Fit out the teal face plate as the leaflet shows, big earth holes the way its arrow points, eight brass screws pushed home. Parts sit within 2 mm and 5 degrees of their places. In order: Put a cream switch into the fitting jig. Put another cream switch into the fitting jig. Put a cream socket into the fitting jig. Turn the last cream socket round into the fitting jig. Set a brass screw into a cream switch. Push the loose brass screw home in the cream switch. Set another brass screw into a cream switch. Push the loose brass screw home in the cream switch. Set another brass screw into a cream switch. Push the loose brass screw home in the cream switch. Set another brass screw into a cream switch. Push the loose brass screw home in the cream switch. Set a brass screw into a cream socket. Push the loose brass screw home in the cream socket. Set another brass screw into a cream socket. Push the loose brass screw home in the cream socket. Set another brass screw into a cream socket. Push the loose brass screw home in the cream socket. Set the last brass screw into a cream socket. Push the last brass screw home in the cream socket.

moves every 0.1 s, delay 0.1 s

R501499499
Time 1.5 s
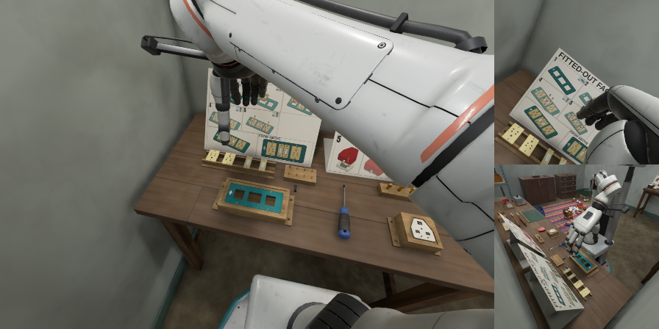C548 R490582364501600499520501598136t521485675i530648677m506649678r482650673l460647646e548530246

Ri499500500m500498500
Ri497500500m500473498r500485502l500497502
R501500500i494500500m501437479r501441491l502469509
Ri493500499m502424446r502417458l509424494
Rm503448440r503433425l510415454
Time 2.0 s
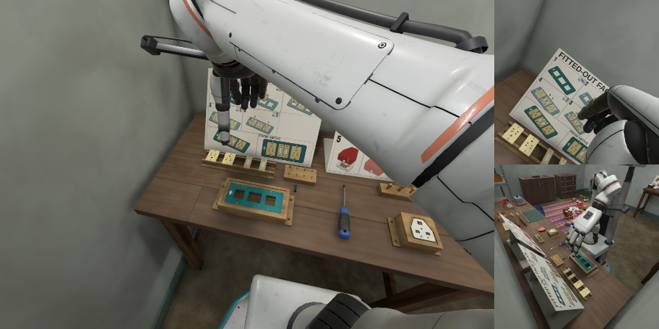C548 R490582364501600499520501598117t521484675i525648677m506597664r483604669l462624654e548530246

Rm502480459r502471437l506449436
Rm501496485l501488453
Rm500499491r501500493l500502483
Rr501500497l501499495
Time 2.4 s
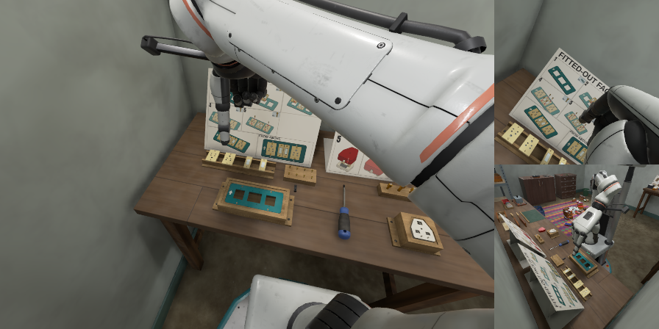C548 R490582364501600499520501598097t521484675i522643678m509562611r485557596l469554590e548530246

Rl501500497 B495500500
Rl501500497 B482500500
B467500500
Rl500501498 B456500500
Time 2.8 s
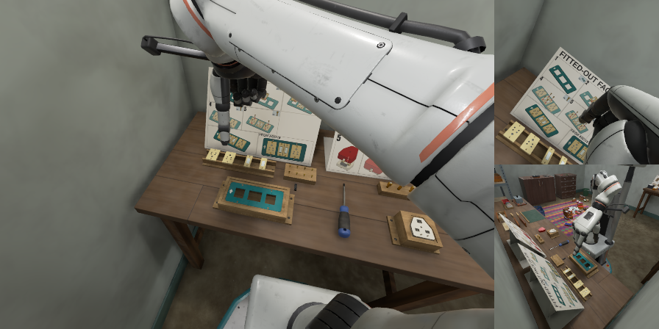C548 R490582362501600499520501598097t521484675i522643678m509562606r486557594l470554587e547530244

B451500500
B451500500
B460500500
B474500500
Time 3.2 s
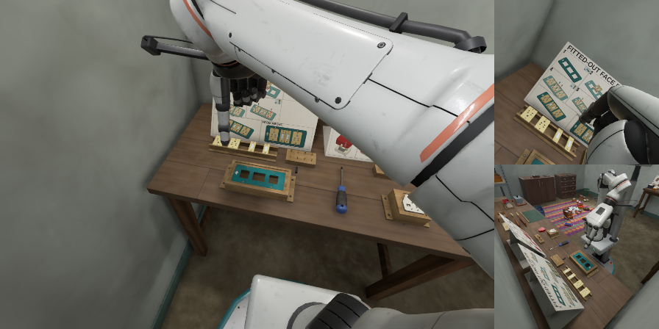C549 R491583352501600499519500598097t521484675i522643678m509562606r486557594l470555585e548531234

hold
hold
hold
hold
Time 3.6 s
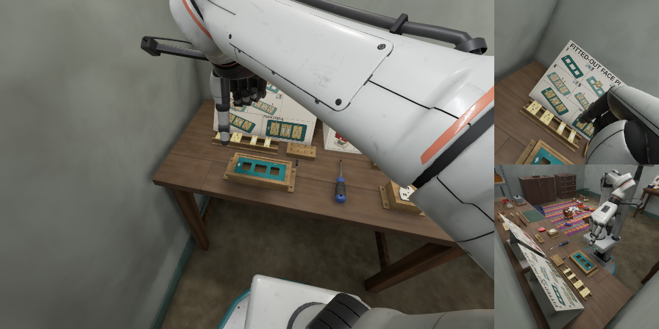C549 R493583363501600500520500598097t521484675i522643678m509562606r486557594l470555585e551531245

hold
hold
hold
R504508507t500504501i500498500
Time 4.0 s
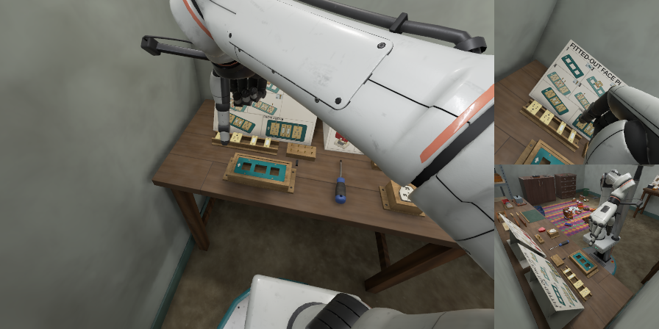C549 R493583362501600499520501598097t521484675i522643678m509562606r486557594l470555585e551531244

R507517515t500509501i500492500
R509525523t500514501i500492499
R511529527501501500500t500513500i500493498
R512534530t500512500i500492499
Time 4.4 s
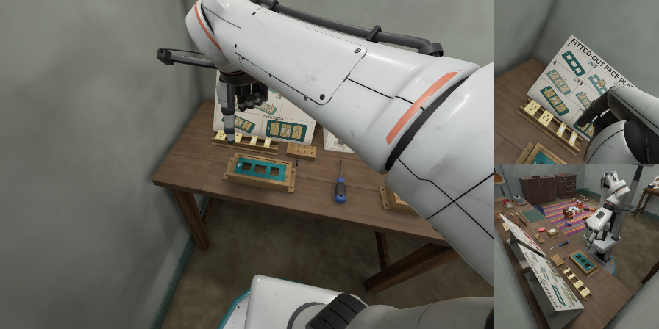C549 R496592370501600499520501598079t522497677i522633678m509562606r486557594l470555585e548531247

R513536532501501501500t500512500i500488500
R513537533501501501500t500513500i500486500
R513537533t500512500i500486500
R513537533502502500500t500511500i500494500
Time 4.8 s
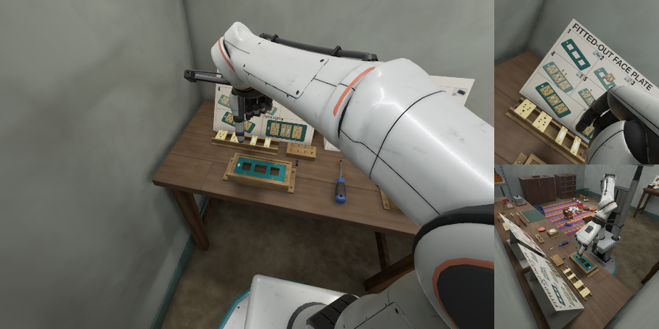C549 R502610386500600498521502598053t522514677i522616678m509562606r486557594l470555585e542531259

R513537533t500503500i500496500
R513537534t500503500
R513535532502501500500t500501500i500497500
R511530527t500511499i500488499m500500497r499501497l501501497
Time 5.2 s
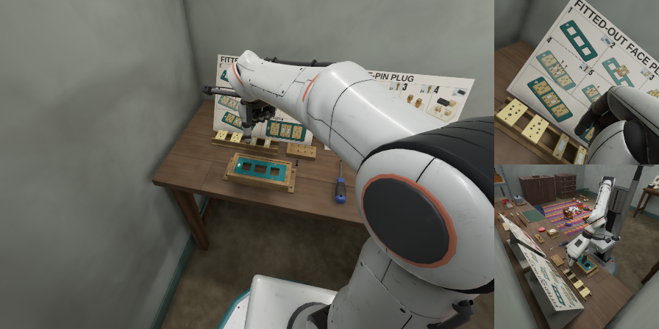C549 R507626400500600498522502597045t522520677i522612678m509562606r486557594l470555585e538534273

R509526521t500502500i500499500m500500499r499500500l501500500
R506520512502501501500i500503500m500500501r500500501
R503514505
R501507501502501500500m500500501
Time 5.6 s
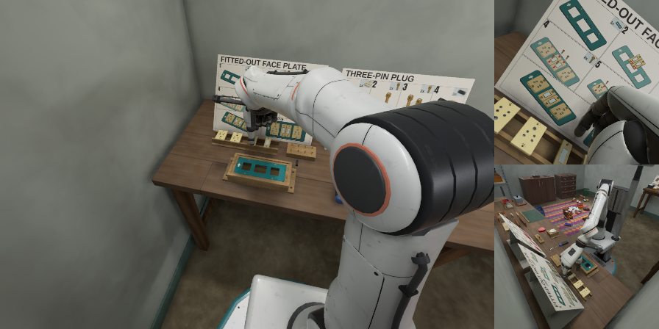C549 R503638407500600499523501597042t522522677i522610678m509562606r486557594l470555585e530538281

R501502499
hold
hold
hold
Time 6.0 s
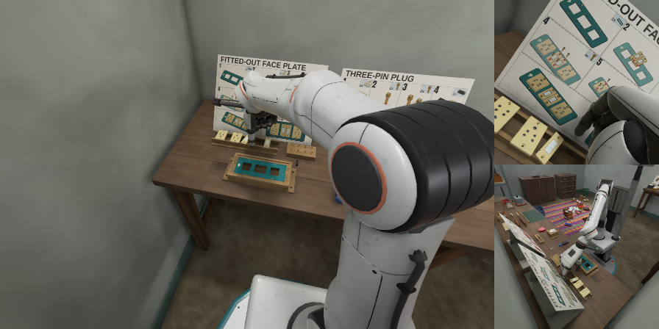C549 R503639407500600500524500597043t522522677i522611678m509562606r486557594l470555585e530538281

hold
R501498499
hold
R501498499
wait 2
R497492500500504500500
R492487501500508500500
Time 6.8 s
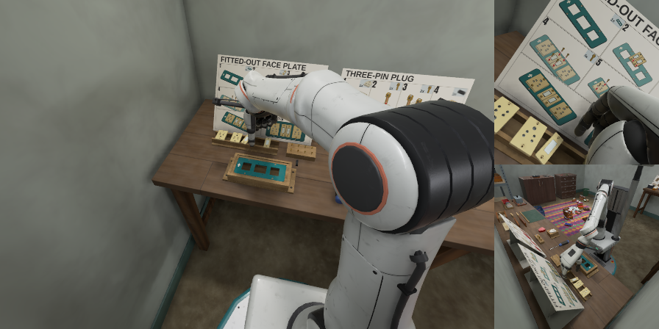C549 R503638407500600500524500597043t522522677i522611678m509562606r486557594l470555585e530538281

R486491503500511500500
R482499504500512500500
R486505503500512500500
R493507502500511500500
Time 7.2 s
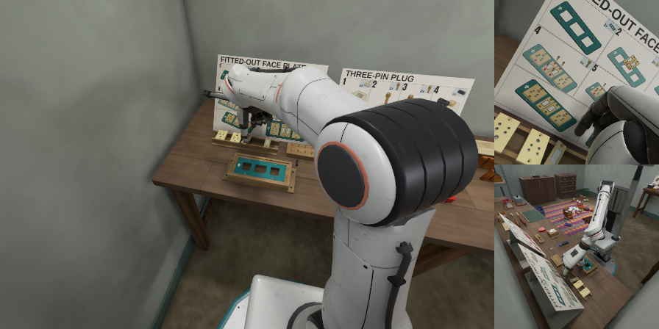C549 R503634408500600500541500591043t522522677i522611678m509562606r486557594l470555585e532539285

R498505500500506500500
hold
hold
R501499499
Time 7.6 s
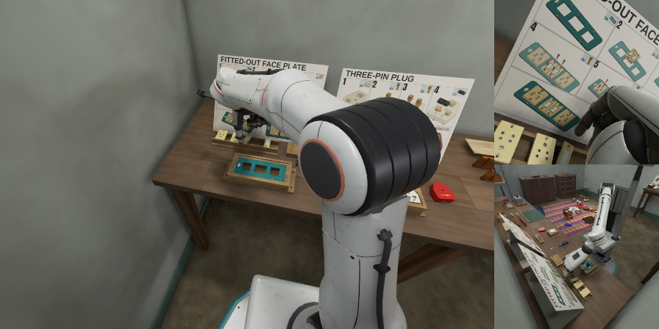C549 R495638409500600500548500588043t522522677i522611678m509562606r486557594l470555585e524541287

R501500499
R501505499
R500510498
R500511499
R500509499
